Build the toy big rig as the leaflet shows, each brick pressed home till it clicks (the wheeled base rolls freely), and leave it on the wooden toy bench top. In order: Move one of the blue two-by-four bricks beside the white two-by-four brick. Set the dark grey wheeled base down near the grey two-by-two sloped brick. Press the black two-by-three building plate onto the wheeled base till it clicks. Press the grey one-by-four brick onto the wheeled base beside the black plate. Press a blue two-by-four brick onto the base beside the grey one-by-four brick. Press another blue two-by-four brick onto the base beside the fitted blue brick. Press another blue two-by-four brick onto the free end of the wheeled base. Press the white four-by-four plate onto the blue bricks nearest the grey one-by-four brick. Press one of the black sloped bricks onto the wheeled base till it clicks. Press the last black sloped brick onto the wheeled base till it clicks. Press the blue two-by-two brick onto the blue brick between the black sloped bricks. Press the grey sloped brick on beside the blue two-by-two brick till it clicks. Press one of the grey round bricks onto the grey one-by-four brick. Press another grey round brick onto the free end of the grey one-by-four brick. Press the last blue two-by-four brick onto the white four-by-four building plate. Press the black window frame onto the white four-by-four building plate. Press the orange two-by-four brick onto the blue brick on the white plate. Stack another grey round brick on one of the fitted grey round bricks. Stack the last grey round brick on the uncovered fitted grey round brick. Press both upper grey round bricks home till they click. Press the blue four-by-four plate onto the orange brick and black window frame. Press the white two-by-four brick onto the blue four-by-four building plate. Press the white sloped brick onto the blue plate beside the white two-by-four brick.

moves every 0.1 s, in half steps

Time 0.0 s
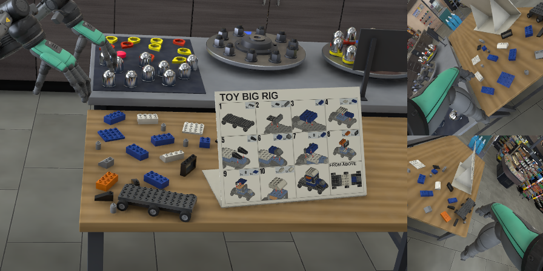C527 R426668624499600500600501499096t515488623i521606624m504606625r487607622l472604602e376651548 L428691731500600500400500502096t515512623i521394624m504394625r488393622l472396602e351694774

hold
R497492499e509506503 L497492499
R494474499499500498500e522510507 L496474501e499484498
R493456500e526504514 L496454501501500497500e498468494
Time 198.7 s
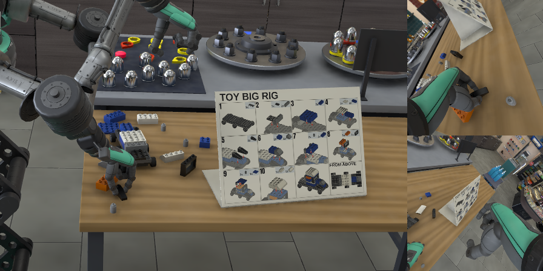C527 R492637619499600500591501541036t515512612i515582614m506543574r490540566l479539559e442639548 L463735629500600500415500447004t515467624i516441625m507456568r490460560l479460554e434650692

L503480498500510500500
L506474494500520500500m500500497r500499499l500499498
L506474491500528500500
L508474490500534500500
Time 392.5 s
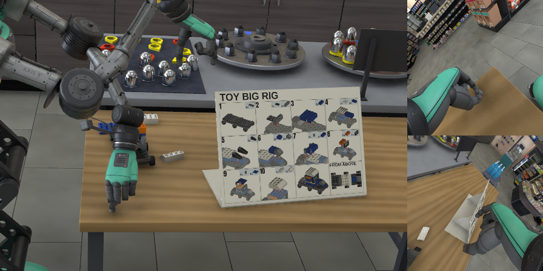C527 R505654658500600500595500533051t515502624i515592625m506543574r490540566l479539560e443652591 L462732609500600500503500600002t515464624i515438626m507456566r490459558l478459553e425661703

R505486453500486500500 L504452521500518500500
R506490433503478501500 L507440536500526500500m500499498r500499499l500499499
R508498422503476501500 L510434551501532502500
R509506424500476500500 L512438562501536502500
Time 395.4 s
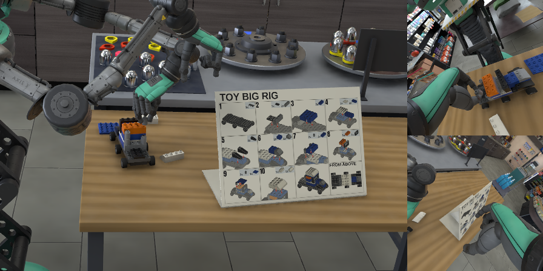C527 R508655637500600501585500553051t515502624i515592625m506543574r490540566l479539560e439655576 L474706679500600500589500545003t515464624i515438626m507455564r490458557l478458552e427647727

hold
hold
L499510503
L499522503497500499500
L499530503
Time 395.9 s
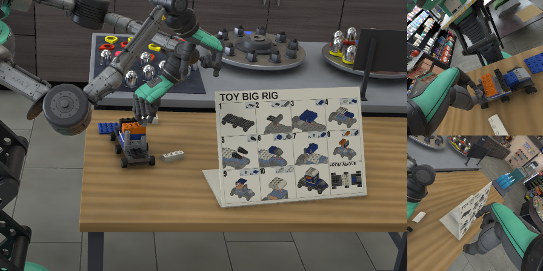C527 R508655637500600501585500553051t515502624i515592625m506543574r490540566l479539560e439655576 L474708679500600499589500545003t515464624i515438626m507455564r490458557l478458552e427648727

L500532500
L500528500
L500520500e501500494
L500508500e503496498
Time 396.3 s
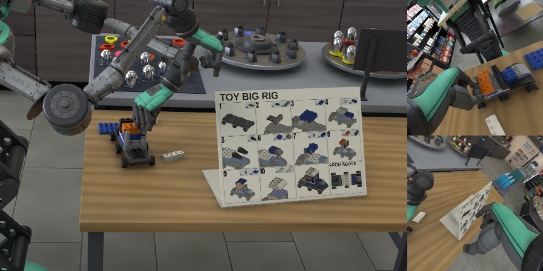C527 R508655637500600501585500553051t515502624i515592625m506543574r490540566l479539560e439655576 L474714679500600499589500545003t515464624i515438626m507455564r490458557l478458552e427650725

hold
hold
hold
L501500502
L502500503
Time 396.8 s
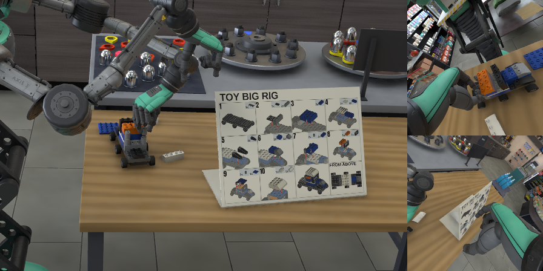C527 R508655637500600501585500553051t515502624i515592625m506543574r490540566l479539560e439655576 L474714679500600499589500546003t515464624i515438626m507455564r490458557l478458552e427650725

L499500503
L499500503
L499502503
L498504501
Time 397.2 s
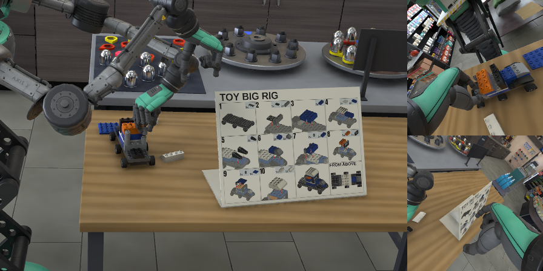C527 R508655637500600501585500553051t515502624i515592625m506543574r490540566l479539560e439655576 L474714680500600499589500546003t515464624i515438626m507455564r490458557l478458552e427650725

L497506499
L500504500
L500502500
L500500500
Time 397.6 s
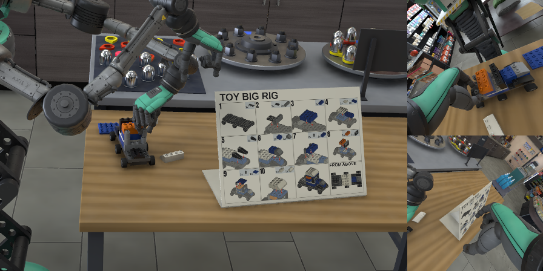C527 R508655637500600501585500553051t515502624i515592625m506543574r490540566l479539560e439655576 L474715680500600499589500546003t515464624i515438626m507455564r490458557l478458552e427650725

hold
hold
L497502499
hold
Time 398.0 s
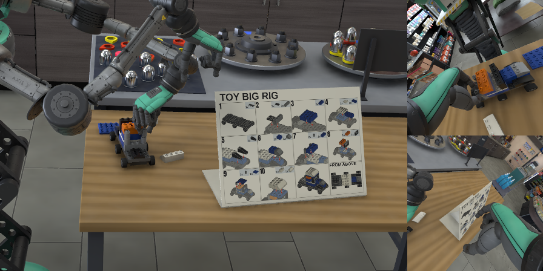C527 R508655637500600501585500553051t515502624i515592625m506543574r490540566l479539560e439655576 L474715680500600499589500546003t515464624i515439626m507455564r490458557l478458552e427650725

L500504500
hold
L500506500
hold
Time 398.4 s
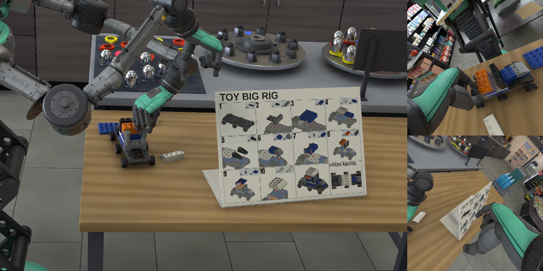C527 R508655637500600501585500553051t515502624i515592625m506543574r490540566l479539560e439655576 L474716680500600499589500546003t515464624i515439626m507455564r490458557l478458552e427650725

hold
hold
L498504501
L498502501t501494499i501506498r500499500
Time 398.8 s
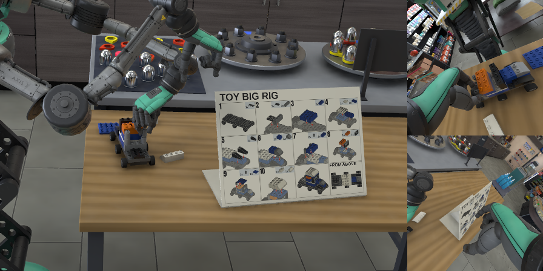C527 R508655637500600501585500553051t515502624i515592625m506543574r490540566l479539560e439655576 L474716680500600499589500546003t515464624i515439626m507455564r490458557l478458552e427651725

Lt500498500i500502500r500499500
L500502500t500501500i500499500r500501500
Li500498500r500501500
Lt500502500i500498500
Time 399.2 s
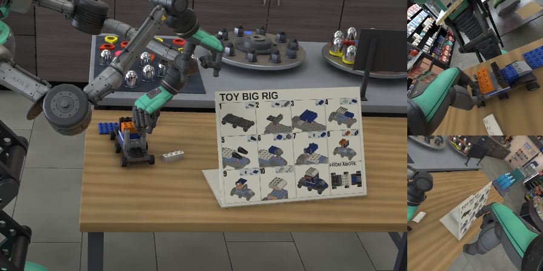C527 R508655637500600501585500553051t515502624i515592625m506543574r490540566l479539560e439655576 L474716680500600499589500546004t515465624i515437626m507455564r490458557l478458552e427651725

Lt500503500i500497500
hold
Lt500504500i500499500m500499503r500501502l500502503
Lm500501506r500501506l500501503
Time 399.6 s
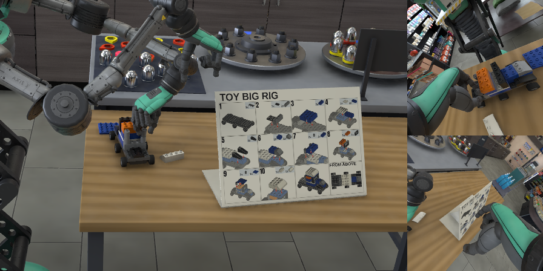C527 R508655637500600501585500553051t515502624i515592625m506543574r490540566l479539560e439655576 L474716680500600499589500546010t515469624i515435626m507455565r490459558l478459553e427651725

Lm500501504l501502505
Lm499502507l500500503
Lr500500502l500500503
Lm499500505r500500502l500500502
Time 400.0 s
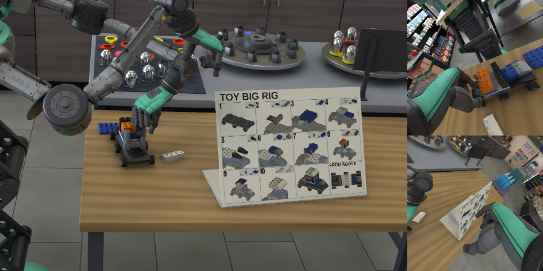C527 R508655637500600501585500553051t515502624i515592625m506543574r490540566l479539560e439655576 L474716680500600499589500546009t515470624i515435626m506457572r490460563l478460557e427651725

hold
Lr500500502
L500496500t500497500i500504500m500500501l501501502
L499484503499500503500t500495500i500506500
L502472506498500504500i500507500
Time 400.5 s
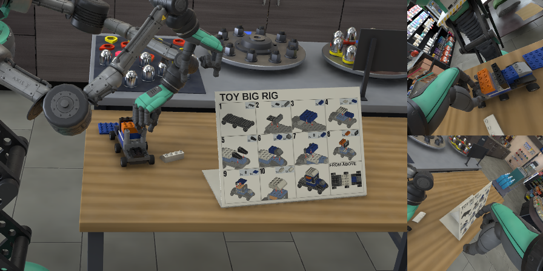C527 R508655637500600501585500553051t515502624i515592625m506543574r490540566l479539560e439655576 L474714680499600498589501545005t515467624i516439626m506457574r490460566l479461560e427650725

L503468512496500508500t500495500i501507500
L503474515496500508500t500496500i501507500
L501484509496500505500t500496500i501507500
L501494504t500495500i501506499
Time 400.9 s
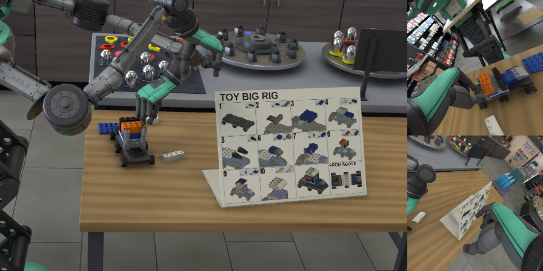C527 R508655637500600501585500553051t515502624i515592625m506543574r490540566l479539560e439655576 L475709682495600495589506545000t515462624i516446626m506457574r490460566l479461560e427649726

Lt500495500
Lt500495500
Lt500496499i500502500l500500499
Lm500500499
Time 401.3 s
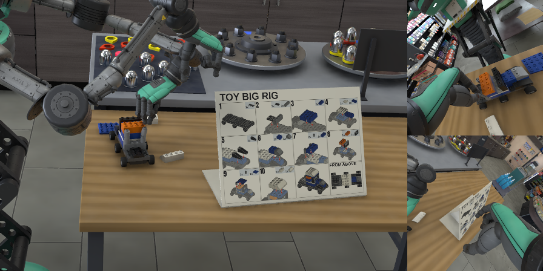C527 R508655637500600501585500553051t515502624i515592625m506543574r490540566l479539560e439655576 L475709682495600495589506545000t515460625i517449626m506457574r490460566l479461559e427649726

Lt500495498i500504499r500500499
Lt501494498i501506498m500500497r500500498l500499498
L499502498m500500497r500500497l500500498
L499506491m500500497r500500497l500500497
L499508488501502502500m500500497l500500498
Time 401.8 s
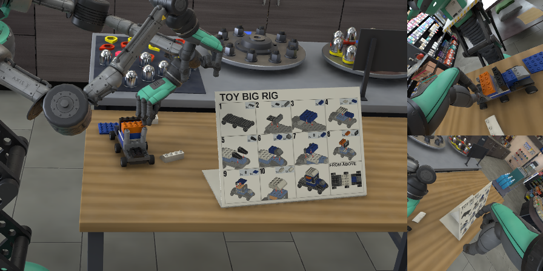C527 R508655637500600501585500553051t515502624i515592625m506543574r490540566l479539560e439655576 L475710681495600495589506545000t515460625i517449626m506456571r490460562l479461556e427649725

L500508493t500495498i500505498r499499498l500499498
L498510497
L498510501m500500499
L499510503t501496499i501504499
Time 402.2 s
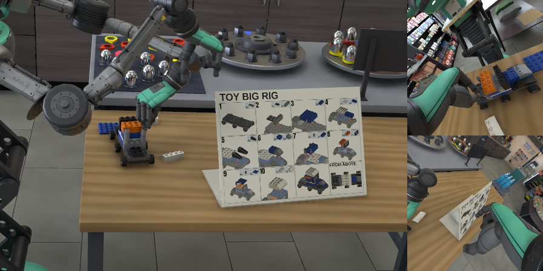C527 R508655637500600501585500553051t515502624i515592625m506543574r490540566l479539560e439655576 L474712681495600496589507545000t515460624i517449625m506456569r490459561l478460555e428650723

L499512506
L498510504
L498504504t500496498
hold
